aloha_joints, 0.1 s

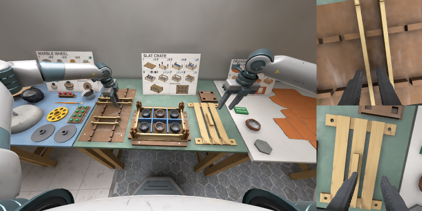R joints 89 66 -85 118 -89 94 -126, 511 -370 139, 0 0 -100, -3 -100 0, 50. L joints 96 43 -114 93 -87 70 -43, 643 295 21, 0 0 -100, 100 -3 0, 30. Torso joints 685. Base. Head 0 49. Camera 134 -1 583, 66 0 -75, 0 -100 0
[1.672, 0.749, -1.990, 1.619, -1.516, 1.219, -0.758, 0.23, 1.558, 1.147, -1.486, 2.065, -1.546, 1.637, -2.193, 0.39, 0.685, 0.000, 0.000, 0.000, 0.000, 0.850]

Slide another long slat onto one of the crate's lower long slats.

[1.672, 0.749, -1.990, 1.618, -1.514, 1.220, -0.760, 0.00, 1.558, 1.147, -1.486, 2.065, -1.546, 1.637, -2.193, 0.39, 0.685, 0.000, 0.000, 0.000, -0.001, 0.850]
